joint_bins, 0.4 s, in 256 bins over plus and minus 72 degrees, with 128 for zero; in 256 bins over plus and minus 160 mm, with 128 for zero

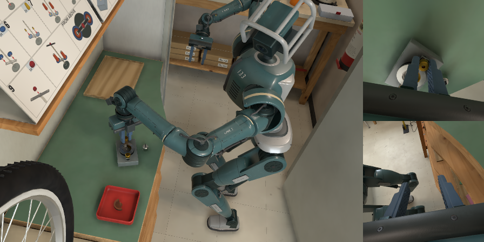R joints 26 108 -31 137 -27 47 -76, 291 -197 91, 9 81 -57, 99 -10 1, 50. L joints 92 48 -81 81 -91 101 -19, 530 302 49, -1 1 -100, -78 -62 0, 16. Torso joints 279. Base. Camera 361 1105 1009, -2 -70 -72, -99 -8 11

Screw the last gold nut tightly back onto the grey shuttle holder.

128 128 128 128 128 128 128 115 128 128 128 128 128 128 127 62 128 128 128 128
